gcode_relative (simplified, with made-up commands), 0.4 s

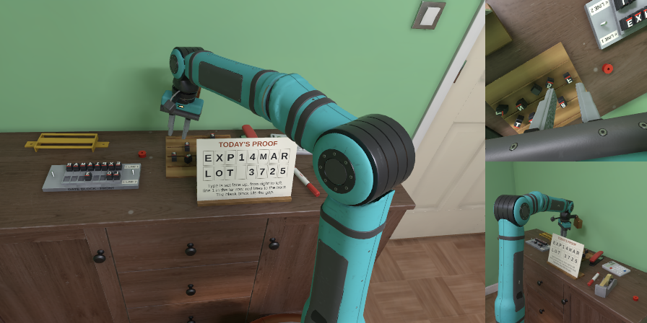R 597 389 128, -2 16 -99, 14 98 15, 31. Camera -249 284 745, 76 -9 -64, -4 -99 9

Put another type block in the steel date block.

G91 G1 X35.2 Y-70.3 Z-4.8 A-4.5 B-2.2 C28.3 S30.8
